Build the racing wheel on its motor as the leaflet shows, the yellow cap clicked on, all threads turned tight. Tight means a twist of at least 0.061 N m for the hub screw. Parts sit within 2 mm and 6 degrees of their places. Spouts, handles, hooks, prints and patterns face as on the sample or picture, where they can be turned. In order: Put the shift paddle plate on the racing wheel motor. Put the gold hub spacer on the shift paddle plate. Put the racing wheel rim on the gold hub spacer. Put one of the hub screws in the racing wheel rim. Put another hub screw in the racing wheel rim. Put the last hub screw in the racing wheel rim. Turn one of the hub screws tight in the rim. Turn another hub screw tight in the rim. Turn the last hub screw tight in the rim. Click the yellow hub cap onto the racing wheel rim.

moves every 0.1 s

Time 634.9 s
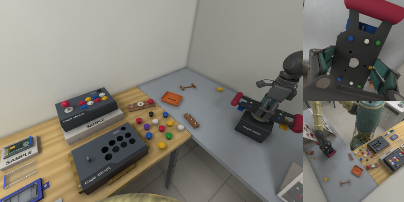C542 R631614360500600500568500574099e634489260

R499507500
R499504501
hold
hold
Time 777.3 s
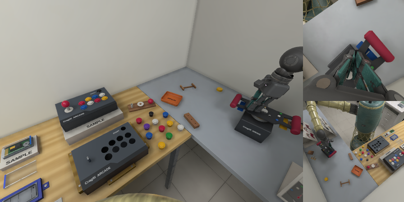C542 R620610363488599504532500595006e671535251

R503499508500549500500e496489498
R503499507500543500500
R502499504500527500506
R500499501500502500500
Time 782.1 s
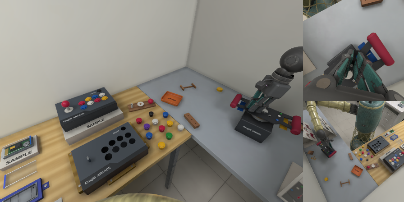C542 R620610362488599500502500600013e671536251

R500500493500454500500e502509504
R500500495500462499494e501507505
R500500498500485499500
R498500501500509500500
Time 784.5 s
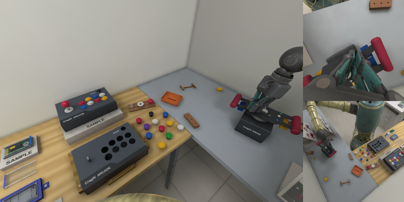C542 R619610362488599501505500600007e671537251

R501499508500551500505e498492497
R503499508500549500500
R503499507500545500500
R503499505500536500510
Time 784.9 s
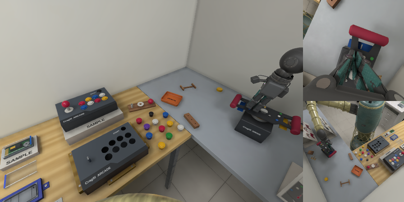C542 R621610365491599508569500573010e670532250

R501499502500513500506
R498499498500489500500
R497500496500468499500
R496500494500456499500e505514502
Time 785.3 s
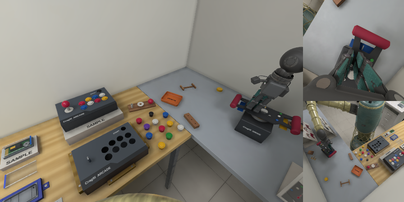C542 R620610364490599506548500588013e670532250

R496500493500452500500
R498500492500450500500
R500500492500451500500
R500500493500456500500
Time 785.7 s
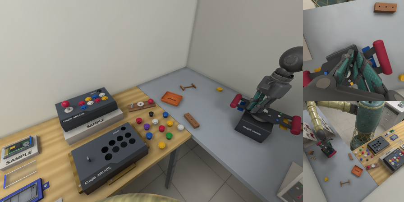C542 R620610361488599497477500597013e671537251

R500500496500471500494
R500500499500495500500
R498500503500519500500e500500499
R498499506500537500500
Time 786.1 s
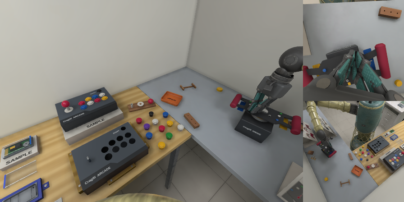C542 R620610361488599498481500598007e671538251

R499499508500547500500
R500499508500550500497
R502499508500550500500e497490498
R503499507500548500500
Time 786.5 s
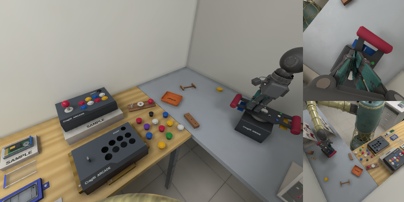C542 R620610364490599506553500585006e670534250

R503499506500542500506
R501499503500520500500
R499499500500495500500
R498500496500473500500
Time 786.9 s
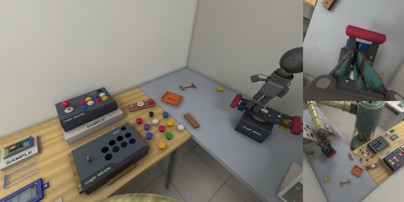C542 R621610365491599508566500575012e669531250

R496500494500459500500
R496500493500453500500e505514502
R498500493500450499500e505514502
R499501492500450499500e503512504
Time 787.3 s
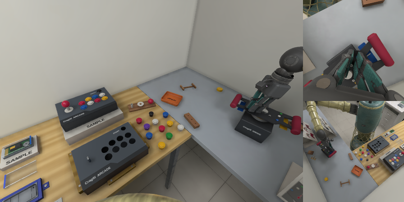C542 R620610362488599500500500600012e671536251

R500500493500454500500
R500499494500462500500
R500499496500479500500
hold
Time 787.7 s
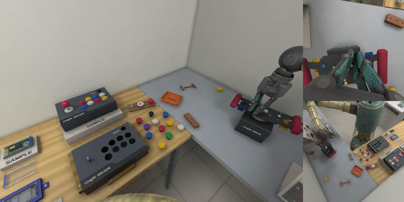C542 R620610359489599495456500590012e672539252

hold
R499500501499501500494
R499500502500508500500
R498500503500518500500
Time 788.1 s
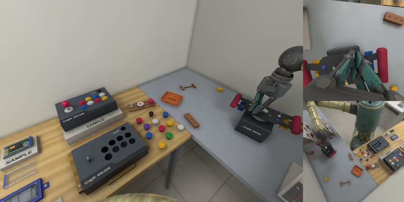C542 R620610360488599496464500593007e672539252

R498500505500532500500
R499500507500544500500e499494497
R500499508500549500497e499493496
R502499508500551500500e497490497
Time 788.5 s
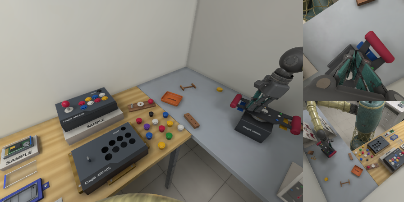C542 R620610363488599503530500596006e671536251

R503499508500549500500
R504499506500544500500
R503499504500530500506
R500499501500505500500
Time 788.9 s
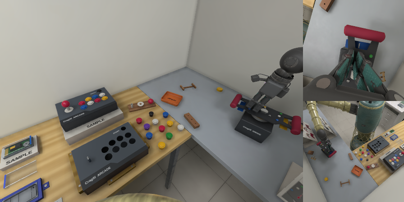C542 R621610365491599509574500567013e669531250

R498500498500482500500
R496500495500464499500
R496500493500454499500e505513502
R497500492500450500500e505515503
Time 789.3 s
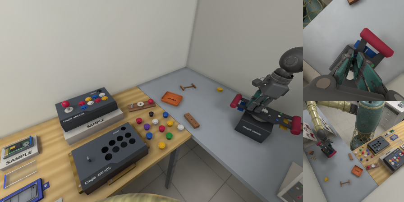C542 R620610363489599503526500596012e670534250

R499500492500450500500e504512503
R500500493500453500500e502509504
R500500494500458500494e502508503
hold
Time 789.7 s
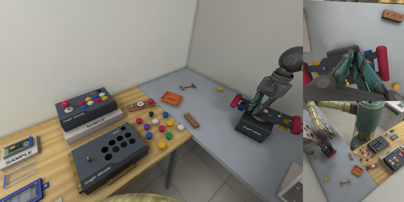C542 R620610360489599496462500592008e672539252

R499500500500502500500
R498500504500525500500
R498500507500542500500
R499499508500549500497
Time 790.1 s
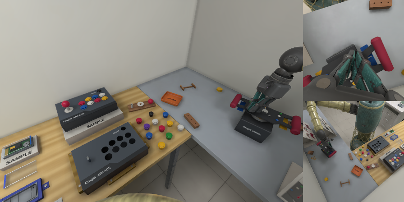C542 R620610362488599501505500600006e671537251

R501499508500550500500e497491497
R502499508500549500500
R503499507500545500500
R503499505500536500506
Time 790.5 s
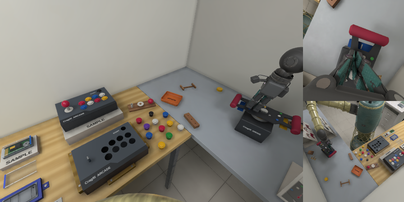C542 R621610365491599508569500573006e669532250

R501499502500513500500
R498499499500489500500
R497500496500469500500
R496500494500456500500e506514501
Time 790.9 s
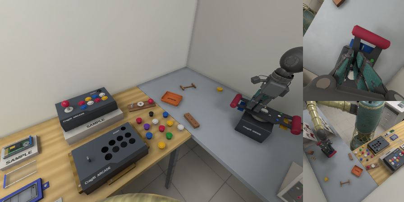C542 R620610364489599506549500587012e670532250

R497500493500451500500e506515502
R498500492500450500500e504512503
R499500492500452500500e502510505
R500500493500456499500e502509504
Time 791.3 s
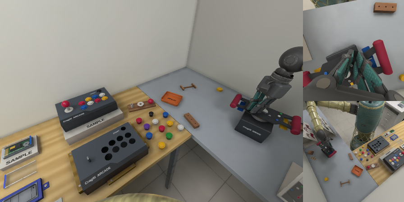C542 R620610361488599497477500597012e671538251

R500500495500470500494e501505503
R499500499500495500500
R499500503500519500500
R499499506500537500500
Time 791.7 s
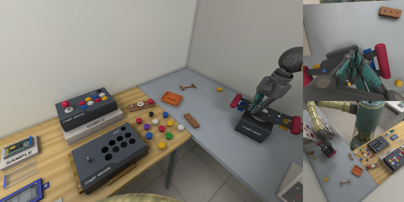C542 R620610361488599498480500598007e672538252

R499499508500547500500
R501499508500551500497e497491497
R502499508500551500500e497491497
R503499507500547500500e496489498
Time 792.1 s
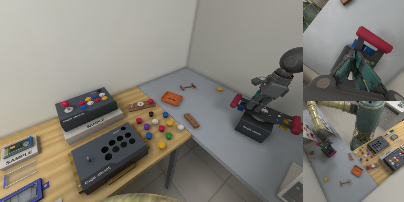C542 R620610364490599506553500585006e670534250

R504499506500540500506
R502499503
R499499500500496500500
R497500497500473500500
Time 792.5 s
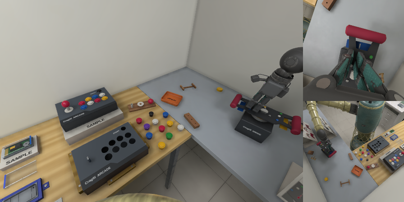C542 R621610365491599508566500575012e669531250

R496500494500458499500
R496500493500453499500
R497499492500450500500e505514503
R499500492500450500500e505514502
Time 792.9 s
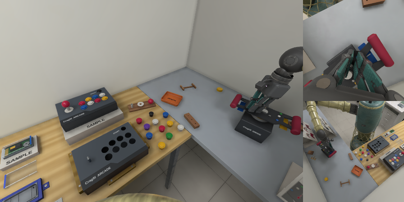C542 R620610362488599500500500600012e671536251

R501501493500455500500e503511503
R501500494500464500494
R499499498500487500500
R498500502500512500500
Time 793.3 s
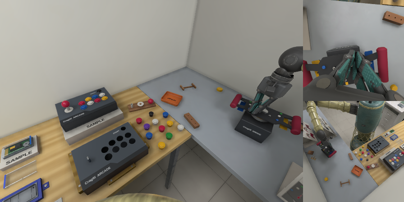C542 R620610360488599496465500594007e672539252

R498500505500533500500
R498500508500545500500
R500500508500550500497
R501499508500551500505e497490497
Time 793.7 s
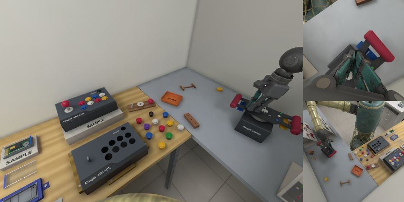C542 R620610363489599504531500595006e671535251

R503499508500549500500
R504499507500544501500
R502499504500528500510
R500499501500504500505
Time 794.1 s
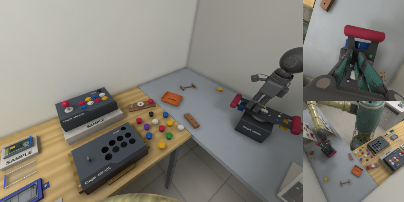C542 R621610365492599508574500568017e669531250

R497500498500480500500
R496500495501462499500
R496500493501453499500e505514501
R498500492500451500500e505515502
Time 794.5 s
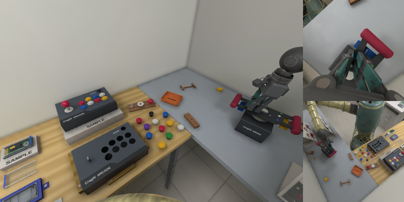C542 R620610363489599503524500597012e671534250

R499500492499451500500e504512504
R500500493500453500500
R500500494500459500494
R500500497500480500500
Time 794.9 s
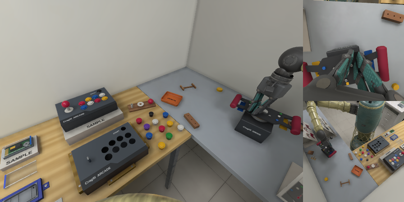C542 R620610360489599495462500592008e672539252

R499500501500504500500
R498500504500527500500
R498500507500543500500
R499500508500550500497e498492496
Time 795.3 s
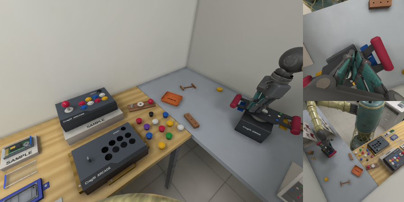C542 R620610362488599501506500600007e671537251

R501499508500551500504e497491497
R503499508500550500500e496489497
R504499507500546500500e496489498
R503499505500536500500
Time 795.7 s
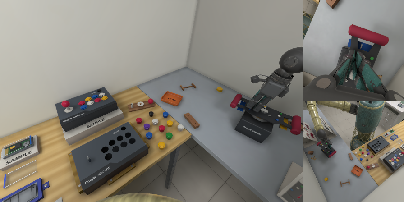C542 R621610365491599508570500571007e670532250

R502499503500520500500
hold
hold
R499499500501492500510
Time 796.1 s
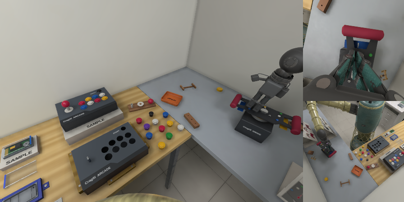C542 R621610365492599509576501564007e669531250

R498499498501482500505
R496500495500469499500
R495500494500457499500
R496500493500451500500e505514503
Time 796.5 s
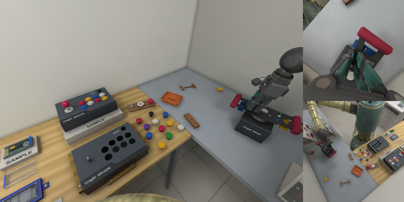C542 R620610363489599504533500594012e670534250

R498500492500450500500e505514503
R500501492500452500500e503511504
R500500493500455500500e501508504
R500499495500467499494e501505502
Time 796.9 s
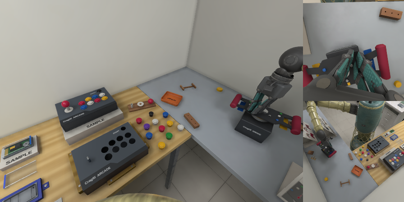C542 R620610360488599496466500594012e672538251

R499499499500492500500
R499500503500516500500
R499500506499536500500
R499500508499548500500
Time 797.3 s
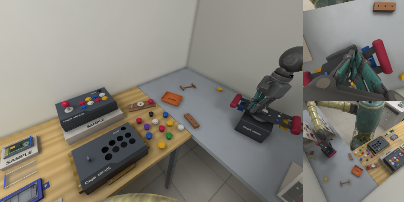C542 R620610362488599499497500600007e671537251

R500501508500551500497e498491496
R501501508501550500500e498492496
R503502507500548500500
R504502506500543501500
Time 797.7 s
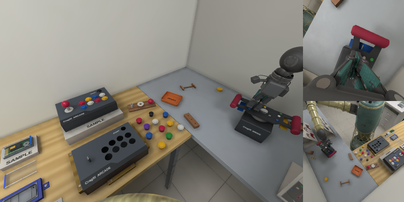C542 R621610365491599507565500576000e670532250

R502502504500528501500
R500502501500511500500
hold
hold
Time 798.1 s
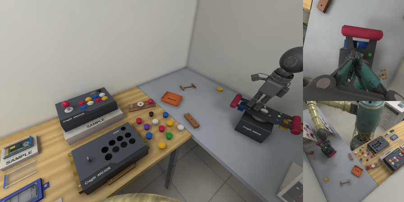C542 R621610365493599509578500563000e669530250

R499491502
R499481506
R499481513500499500507
R500488521500499499540
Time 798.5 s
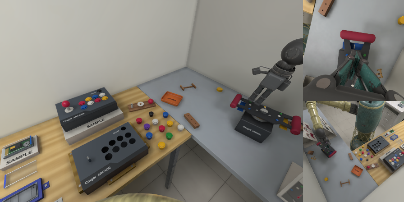C542 R621603370493599509577500564002e667528252

R501492531499498499540e488497528
R501492539499498499540e485498536
R501493547499498499523e481499542
R501495552499498499500
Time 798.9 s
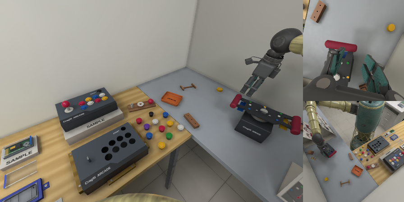C542 R622600388493600506575501566058e660527267

R501500553499498498500
R501504553499497498500
R501508552499497498500
R502513552499498498500
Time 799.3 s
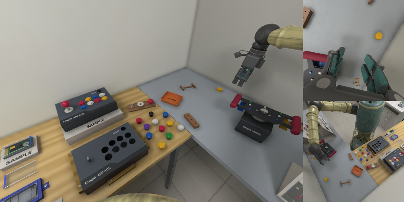C542 R623603411495600503572501569058e648530289

R502519551500498498500
R501524549500498498500
R502528546500498497500
R502532544500497497500
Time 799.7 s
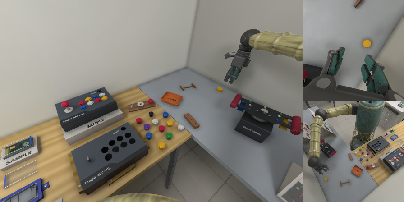C542 R623614432497600501570501571058e633541309

R502534539500497498500
R502535533500498498500
R501532526500499498500
R501526520500499498500
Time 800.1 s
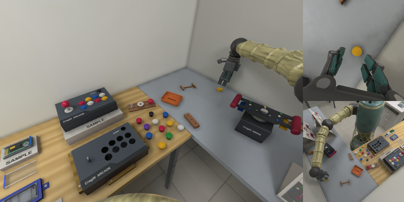C542 R624628445499600500568501573058e618557325

R501520513
R501514507
R501507503
R500503501
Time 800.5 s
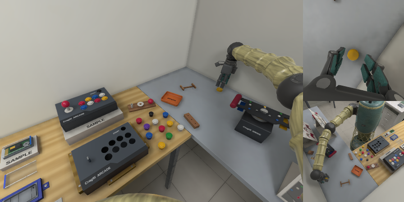C542 R624633449500600500568500574058e612564329

hold
hold
hold
hold
R500508499
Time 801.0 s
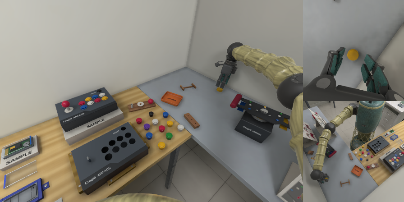C542 R624634448500600500568500574058e613564329

R500517498
R501520499
R500516499
R499510499
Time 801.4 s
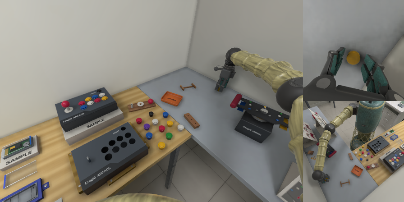C542 R624641448500600500568500574058e614567329

R499504500
hold
hold
R500499500500500500470
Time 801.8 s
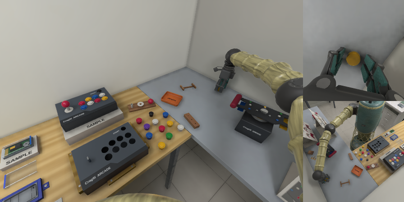C542 R624642448500600500568500574058e614568329

hold
hold
hold
hold
hold
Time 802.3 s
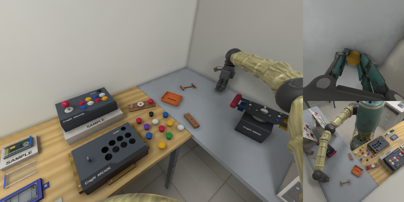C542 R625642448500600500568500574036e614568329

R500486499
R500471499
R500464496
R500468492
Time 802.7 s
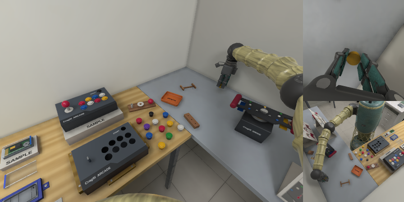C542 R625632447500600500568500574036e615562328

R501470486
R501471479
R502471472
R502472466
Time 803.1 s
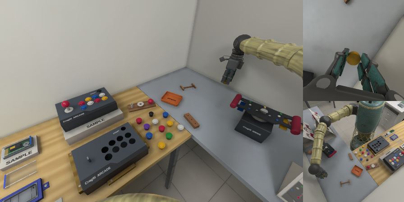C542 R625619439500600501568499574036e625549319

R503471460
R504469456
R503470453
R503473451
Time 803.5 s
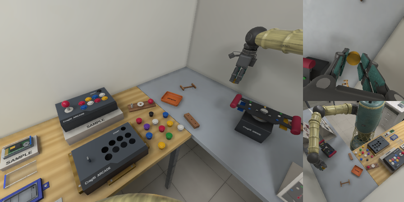C542 R627607420500600501568499574036e640534301

R504478450
R504481448
R504486446
R504490446e526492453
